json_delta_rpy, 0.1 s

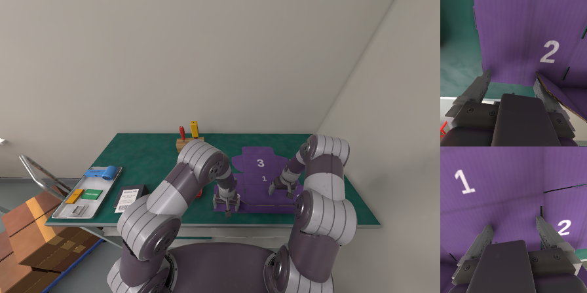R 428 -324 15, 1 0 -100, 0 -100 0, 94. L 344 -26 23, 0 -1 -100, -12 -99 1, 94. Base. Head 1 44. Camera 21 1 761, 72 1 -70, 1 -100 0

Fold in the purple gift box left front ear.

{"left": {"position": {"x": 10.6, "y": -12.2, "z": -0.2}, "rotation": {"roll": 0.0, "pitch": -0.2, "yaw": 0.9}}}
